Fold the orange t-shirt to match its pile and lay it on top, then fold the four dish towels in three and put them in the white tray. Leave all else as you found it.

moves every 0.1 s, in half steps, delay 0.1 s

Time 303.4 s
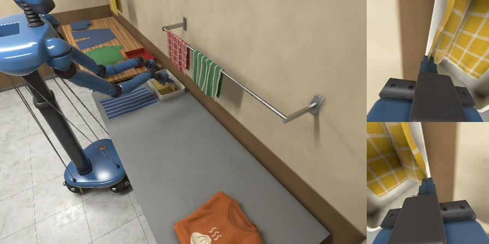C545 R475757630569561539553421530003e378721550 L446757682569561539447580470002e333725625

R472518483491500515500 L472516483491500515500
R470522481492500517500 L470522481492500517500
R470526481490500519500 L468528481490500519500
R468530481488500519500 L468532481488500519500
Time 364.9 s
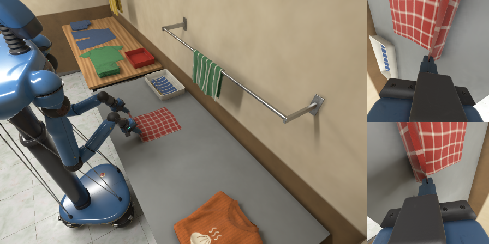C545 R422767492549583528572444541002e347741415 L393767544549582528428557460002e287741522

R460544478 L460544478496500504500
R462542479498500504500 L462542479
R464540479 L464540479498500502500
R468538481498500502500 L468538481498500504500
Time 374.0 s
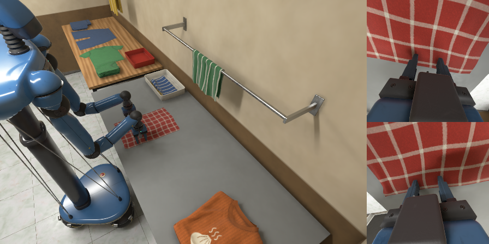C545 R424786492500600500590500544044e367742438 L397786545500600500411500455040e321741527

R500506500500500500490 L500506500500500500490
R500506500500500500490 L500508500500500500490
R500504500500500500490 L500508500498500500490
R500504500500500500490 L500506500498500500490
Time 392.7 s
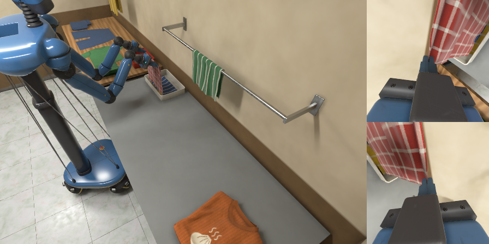C545 R450709614572556541549417527003e368728544 L420707666572556541451583473003e325730619

R504516504 L504516504
R506514503 L507514505
R511512505 L511512505
R515510509 L515512507
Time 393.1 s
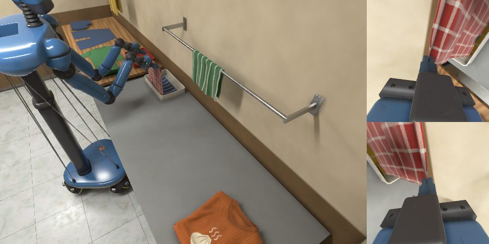C545 R451713615572556541549417527003e368729543 L422710667572556540451583472003e325730619

R519508512 L519510512
R521510514 L521508514
R524510516 L523508514
R524510516 L523512514
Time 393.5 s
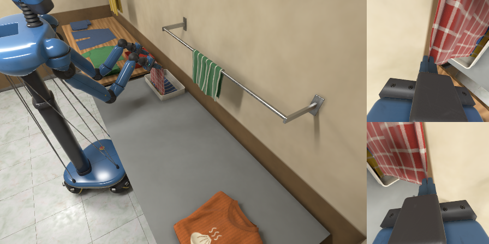C545 R456715618572556540549417527003e370727545 L427713670572556540451583472003e327729620

R521510514 L521510514
R521512512 L521510514
R521512512 L521512514
R519512512500498500500 L519514512
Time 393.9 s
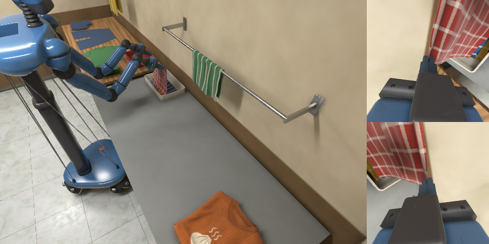C545 R461718621572556541549417527003e372725546 L432716674572556540451583472003e329727622

R517514510 L517512510
R517514508500500500500 L515514511
R515514509 L515514509
R513514509 L513514509
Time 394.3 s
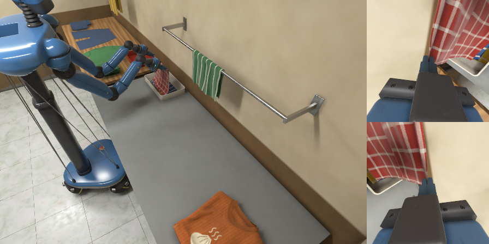C545 R465721623572556541549417528003e374724547 L436719676572556540451583472003e331726623

R511514507 L511514507
R509512505 L509512505
R504506504 L504506504
hold
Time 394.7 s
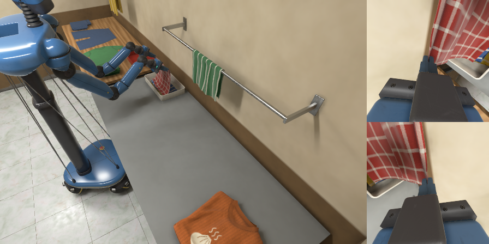C545 R467724625572556541549417528003e375723547 L438722677572556540451583472003e331726623

hold
hold
hold
hold
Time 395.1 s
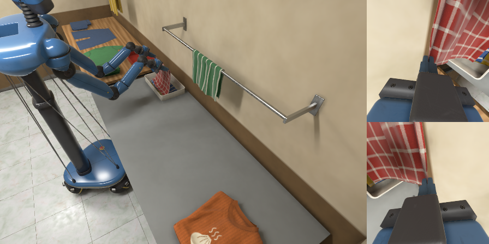C545 R467724625572556541549417528003e375723547 L438721677572556540451583472003e331726623

hold
hold
hold
R506504501 L506504503
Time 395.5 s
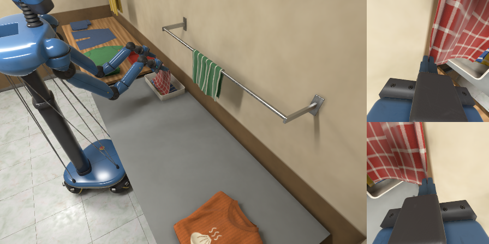C545 R467724625572556541549417528003e375723547 L438722677572556540451583472003e331726623

R513510505 L513510507
R515512509500502500500 L517512508
R515512509 L517512510
R515512509 L517514510
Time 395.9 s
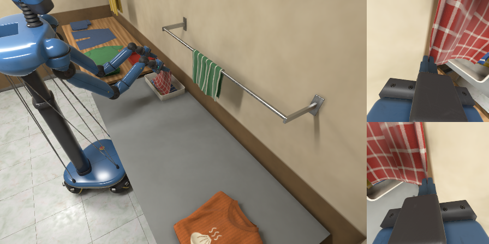C545 R470726627572556540549417527003e376722549 L441724679572556540451583472003e333724624

R515514509 L517514508500502500500
R515514509500502500500 L517514508
R517514508 L519516510
R517516508 L519518512502502500500
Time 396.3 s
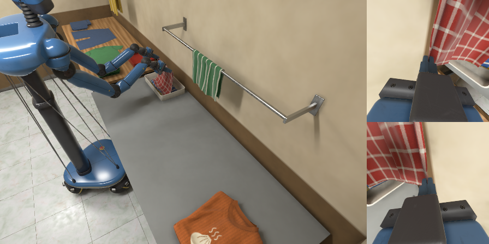C545 R474730629573556540549417527003e378719550 L446728681573556540451583473003e335722625

R517518508500502500500 L519518512
R517520508 L519520510
R517518510 L519520510
R517518508500502498500 L519520510500502500500
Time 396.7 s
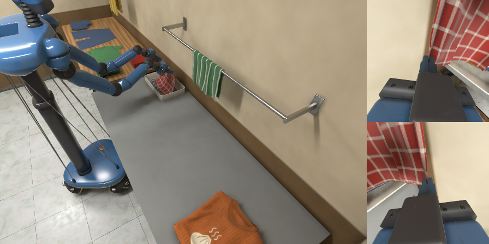C545 R478734631573556539550417526003e381717552 L450733684573556539451583474003e338720627

R517520508 L519520510
R517520510 L519524510
R517520508500502500500 L521524510500502500500
R517522508 L519524510
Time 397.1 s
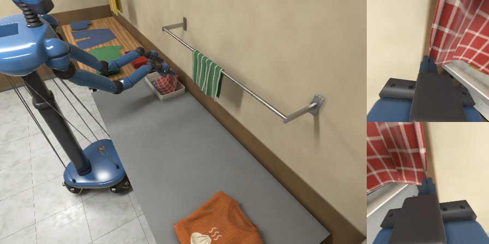C545 R482739633574556538550417526003e383714554 L455738687574556538450583475003e341716629

R515522509 L517524508
R513522507 L515524507
R511522505500502500500 L511526507500502500500
R506524503 L509526505
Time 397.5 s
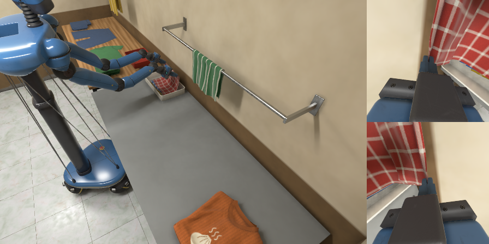C545 R485745634574556537550417525003e386710556 L458744688574556537450583475003e343713631

R504524504 L506528503
R502526502 L504528502
R500524500 L502526502
R498520500 L498524500
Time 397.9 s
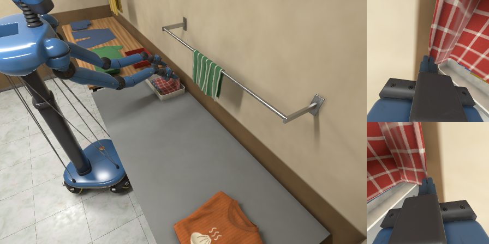C545 R486750635574556537550417525003e387708557 L460750689574556537450583475003e345711631

R494518499 L492524497
R487514495500500502500 L485522493498500502500
R483514492498500504500 L483516492
R483510490498500504500 L483512492498498504500
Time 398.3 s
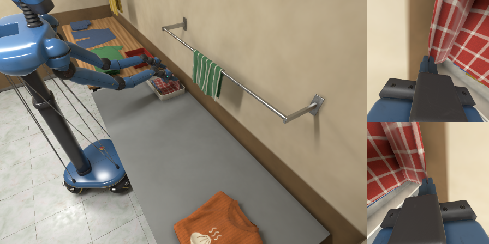C545 R484754634573557536551418526003e385710556 L457755688573557537449582474003e343714630

R483508492498500504500 L481510490
R483508492496498504500 L483504490498500504500
R483506490496498504500 L481506490497500506500
R483502492497500506500 L481504492497500506500
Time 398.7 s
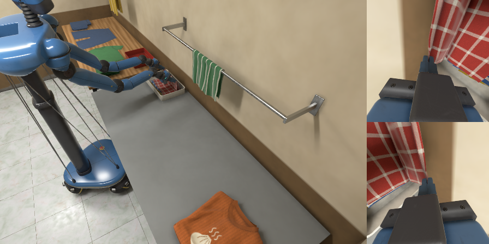C545 R480756632571560536554420528003e383714554 L453757686571560536446580472003e340717629

R485502491 L483504492497500506500
R491500495498500502500 L489500495
hold
hold
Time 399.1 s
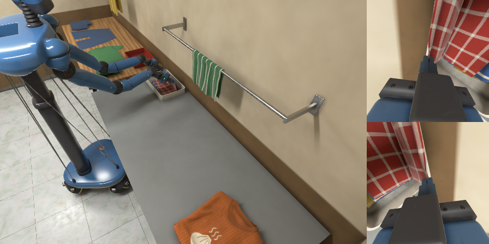C545 R478756631570563535556422529003e382715553 L451757685569563535444578471003e339718628

hold
hold
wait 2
R494504497500500504500 L494504497500500502500
R487510493499500506500 L489508493499500506500
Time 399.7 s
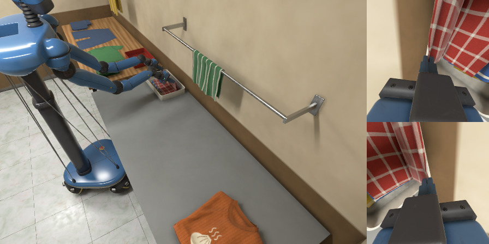C545 R478756631569563535556422529003e382715553 L451757685569563535444578471003e338719628

R485512489497500506500 L487512491497500508500
R483514490495500509500 L483512490495500509500
R481516490495500509500 L481514490495500509500
R479516490497502508500 L481514490495500509500
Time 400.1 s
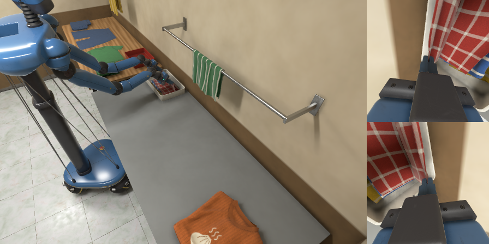C545 R475760629565568533561427531003e380717552 L447760683565568533439573469003e337720627

R479518488497502510500 L481516490495500509500
R479520488495500511500 L481516490495500511500
R479520488493500511500 L479518488495502511500
R479520488495500511500 L479520488495502511500
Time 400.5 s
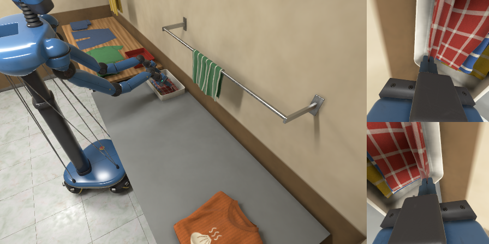C545 R470764627560574530566433533003e379718551 L443764680560574531434567467003e336721627

R479520488495500511500 L477520488495500511500
R477522488495500511500 L477518488495500511500
R477520488495500509500 L479518488497500508500
R479520488497502508500 L479516488497500506500
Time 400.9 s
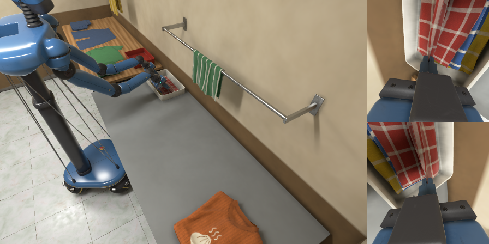C545 R465769624554580527571440536003e378720550 L438768678554580527429561465003e334722626

R479518488497502508500 L479514488497500508500
R479516488497500506500 L479514490497500508500
R481514490497500506500 L483512490497500506500
R481514490 L483512492496500504500
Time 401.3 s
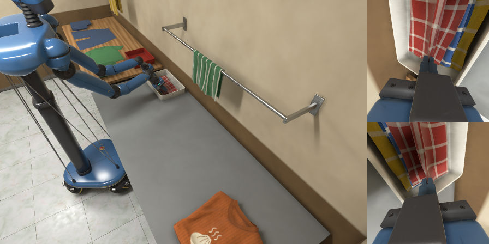C545 R460773621550583525575444537003e376722549 L434772675549583525425556463003e333724625

R483510492498500504500 L483510492
R485510493498500504500 L485508493498500502500
L493502495
R498502498 L498500498500500502500
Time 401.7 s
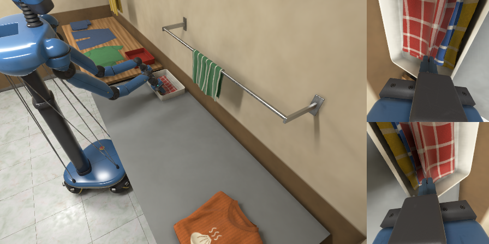C545 R457775620547585524576447537003e375723547 L430774674548585524424553462003e331726624

hold
hold
R498500498 L496502498
R494500497500498500500 L491502495
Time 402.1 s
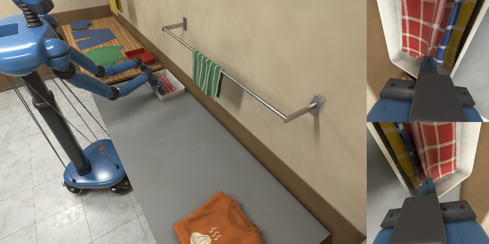C545 R457776620547585524576447537003e374723547 L430774674547585524424553462003e331726624

R492502497 L489502495
R494502497500498500500 L489502495500498500500
hold
hold
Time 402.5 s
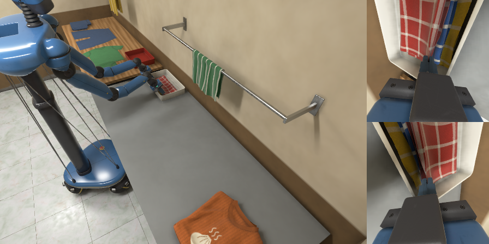C545 R456776619547585524576447538003e373724546 L428775673547585524424553462003e329727623

hold
L500500500
hold
L498500500
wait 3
R500500500500500500514 L500500500500500500514
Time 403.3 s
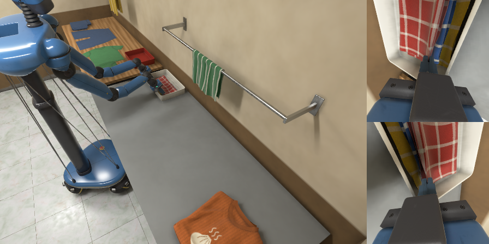C545 R456776619547585524576447538003e373724546 L428775673547585524424553462003e329727623

hold
hold
hold
R498498498
hold
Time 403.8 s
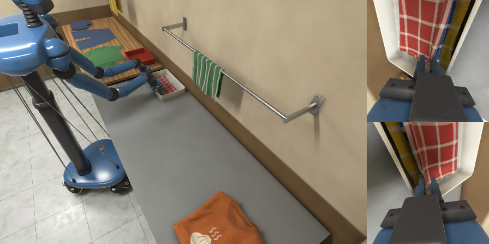C545 R456776619547585524576447538017e373725546 L428775673547585524424553462017e329727623

hold
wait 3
R498494498 L496494498
R496488496 L494486497
R494482497 L493482495
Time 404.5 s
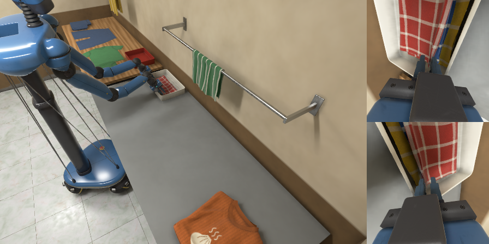C545 R455775618547585524576447538017e373725546 L428774672547585524424553462017e328728623

R492478497 L491480493
R491476495498498498500 L489476493
R491472495 L489472493
R489468493 L489468493500498498500
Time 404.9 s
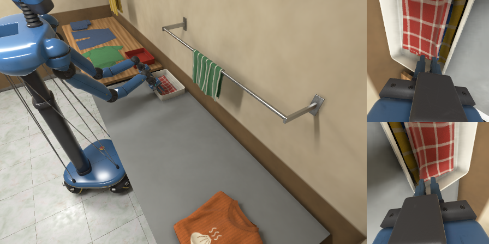C545 R453770618547585524575447539017e371726545 L425769671547585524424553462017e327729622

R487466491502500500500 L487466491
R487462491502498498500 L485464489500498498500
R489458491502498496500 L485460489502498496500
R489456491501498494500 L485458489503498494500
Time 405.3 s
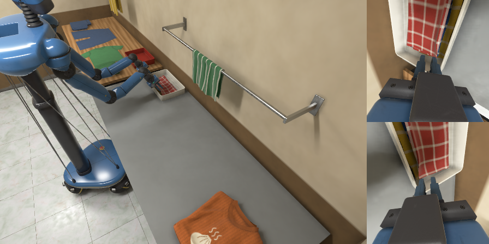C545 R451761616549584526574445539017e369728543 L422760669549584526426555461017e324731620

R489456491503498494500 L485458489503498494500
R489456491503498494500 L485458489503498494500
R491456491503498494500 L487458489503500494500
R491460491503498494500 L487462489504500496500
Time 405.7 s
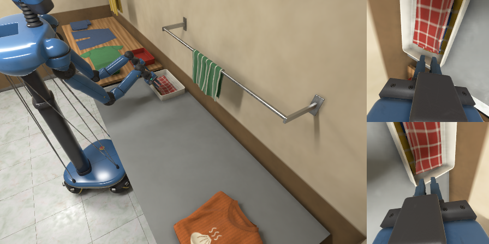C545 R448751614552580529570440539017e367730541 L419751666553580528430560462017e321733618

R493466493504500496500 L489466491502498496500
R496480496502500498500 L493480495
R498494498
L500500500502500500500
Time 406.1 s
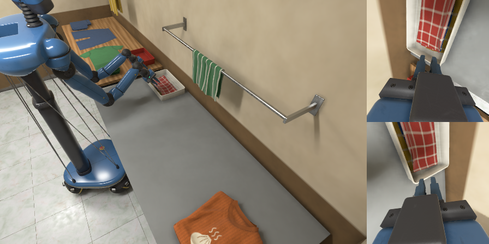C545 R447747613554579530569438539017e366731540 L417746665554579529431561461017e320733617

hold
L500500500
R500498500
B500497500
B500490500
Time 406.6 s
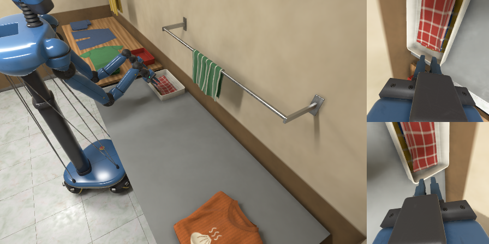C545 R447746612554579530569438539017e366731540 L418746665554579530431562462017e320733617

B500483500
L503498494500500500500 B500476500
L503498494 B500470500
B500464500
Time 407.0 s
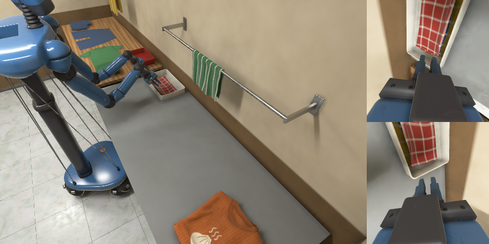C545 R452747604554579530569438539017e371731531 L423747656554579530431562462017e325733608

B500458500
B500453500
B500449500
B500445500
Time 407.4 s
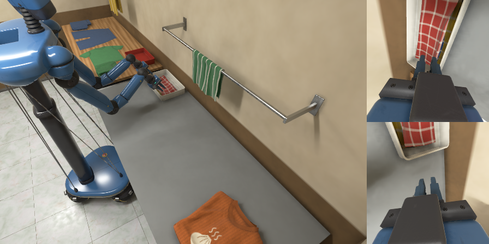C545 R462746586554579530569438539017e381731513 L433747639554579530431562462017e335733590

B500441500
B500439500
B500437500
B501436500
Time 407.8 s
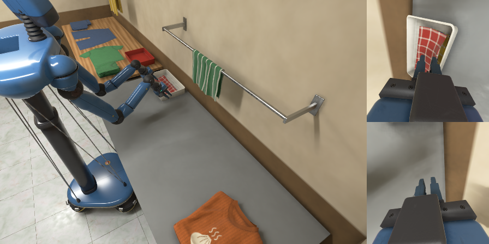C545 R476747562554579530569438539017e395731489 L446746614554579530431562462017e348733566

B501435500
B500435500
B500435500
B500437500
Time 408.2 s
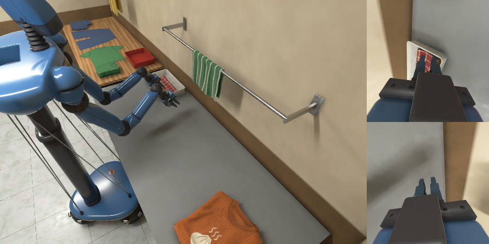C545 R490747536554579530569438539017e409731464 L461747589554579530431562462017e363733541

B500440500
B500443500
B500446500
B500450500
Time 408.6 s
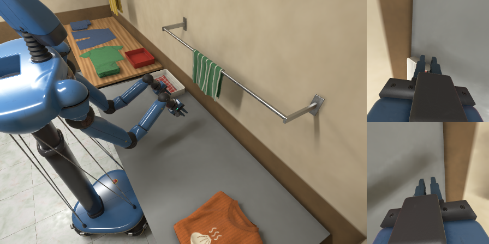C545 R503747513554579530569438539017e422731441 L474746566554579530431562462017e376733518

B500456500
B500461500
B500466500
B500472500
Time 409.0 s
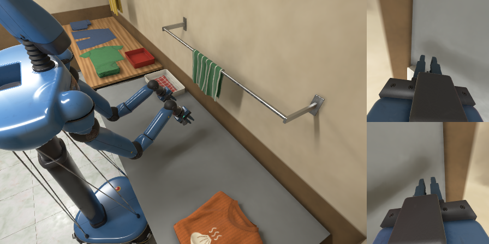C545 R512747497554579530569438538017e431731425 L483746550554579530431562462017e385733502

B500478500
B500485500
B500492500
hold
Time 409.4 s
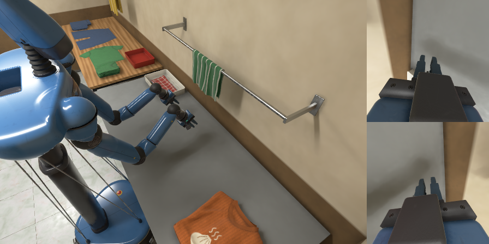C545 R516747491554579530569438538017e435731419 L486746544554579530431562462017e388733496

hold
R502492500505496493525 L502494500503502492525
R508486495511492487500 L509486493507504485500
R511482491515492485500 L513480487510504481500
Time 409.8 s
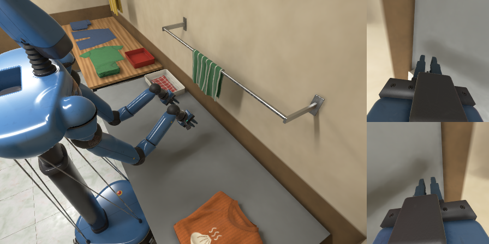C545 R516745492557575535564434538017e433732417 L487745544559575531434566464017e386734495

R513478491516490482500 L515478487512506479500
R513478493516488478500 L515478489512506477500
R514478495518488476500 L515476491512506475500
R514476495518488474500 L515476491512508473500
